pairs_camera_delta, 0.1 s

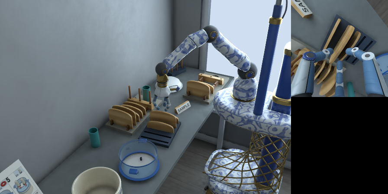R 104 60 1725, 5 84 53, -39 51 -76, 38, tips 0 -27 147, 23 14 147, -23 13 146. Base. Camera 1133, -5 -84 -54

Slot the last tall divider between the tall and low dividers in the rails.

position x=-4 y=+8 z=-1 rotation rx=-0.3 ry=-0.2 rz=+0.4 grip=-1 thumb thumb_x=+0 thumb_y=+0 thumb_z=+0 index index_x=+0 index_y=+0 index_z=+0 middle middle_x=+0 middle_y=+0 middle_z=+0 | base forward=+0 left=+0 turn_left=+0.0
